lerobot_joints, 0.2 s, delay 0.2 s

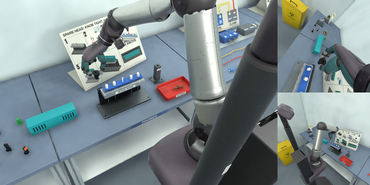R joints -8 26 2 93 42 55 -94, 521 188 1078, 1 -1 -100, 17 98 -1, 21, tips 15 28 124, 23 64 125, 6 65 125, -10 43 56, -22 42 51. Torso joints 728. Base. Camera -160 380 1657, 61 -35 -71, -49 -87 1
{"j1.pos": -7.8, "j2.pos": 26.1, "j3.pos": 2.2, "j4.pos": 93.2, "j5.pos": 42.0, "j6.pos": 54.7, "j7.pos": -93.9, "grip.pos": 22, "thumb_x.pos": 15.3, "thumb_y.pos": 28.1, "thumb_z.pos": 124.2, "index_x.pos": 23.4, "index_y.pos": 63.8, "index_z.pos": 125.3, "middle_x.pos": 6.2, "middle_y.pos": 65.1, "middle_z.pos": 125.3, "ring_x.pos": -9.7, "ring_y.pos": 42.7, "ring_z.pos": 55.6, "little_x.pos": -21.7, "little_y.pos": 41.7, "little_z.pos": 51.1, "t1.pos": 727.6, "forward.pos": 0.0, "left.pos": 0.0, "turn_left.pos": 0.0}

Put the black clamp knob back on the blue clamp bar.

{"j1.pos": -2.7, "j2.pos": 39.8, "j3.pos": 8.3, "j4.pos": 71.8, "j5.pos": 22.5, "j6.pos": 93.1, "j7.pos": -133.0, "grip.pos": 7, "thumb_x.pos": 16.1, "thumb_y.pos": 40.6, "thumb_z.pos": 121.1, "index_x.pos": 22.7, "index_y.pos": 58.9, "index_z.pos": 123.6, "middle_x.pos": 6.0, "middle_y.pos": 58.9, "middle_z.pos": 123.2, "ring_x.pos": -9.9, "ring_y.pos": 43.0, "ring_z.pos": 55.2, "little_x.pos": -21.2, "little_y.pos": 41.5, "little_z.pos": 51.5, "t1.pos": 727.2, "forward.pos": 0.0, "left.pos": 0.0, "turn_left.pos": 0.0}
